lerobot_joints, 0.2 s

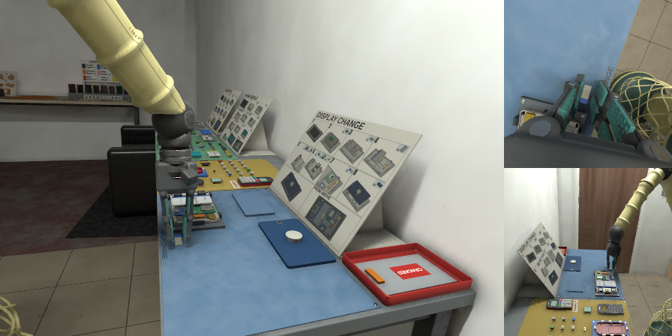R joints 152 9 26 120 -38 -47 135, 607 -94 35, 2 -14 -99, -100 -8 -1, 22. Torso joints 435. Base. Camera 613 -692 354, 23 93 -29, 97 -23 5
{"j1.pos": 152.1, "j2.pos": 8.6, "j3.pos": 26.4, "j4.pos": 119.7, "j5.pos": -38.3, "j6.pos": -47.0, "j7.pos": 135.2, "grip.pos": 20, "t1.pos": 434.6, "forward.pos": 0.0, "left.pos": 0.0, "turn_left.pos": 0.0}

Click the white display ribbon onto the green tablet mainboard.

{"j1.pos": 151.6, "j2.pos": 8.2, "j3.pos": 26.0, "j4.pos": 119.8, "j5.pos": -38.5, "j6.pos": -46.2, "j7.pos": 135.3, "grip.pos": 19, "t1.pos": 434.6, "forward.pos": 0.0, "left.pos": 0.0, "turn_left.pos": 0.0}
